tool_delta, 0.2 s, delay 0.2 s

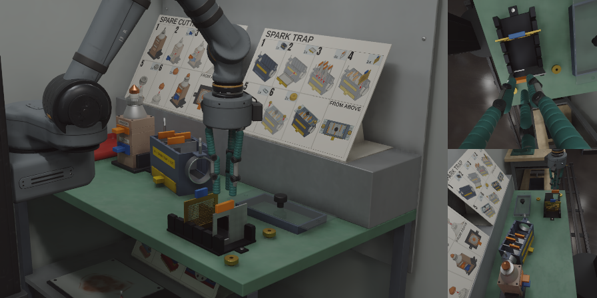R 9 488 1354, -1 100 0, 31 0 95, 25. Camera 625, 0 29 96, 100 -1 0

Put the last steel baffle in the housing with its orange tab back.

R502499540500500499500
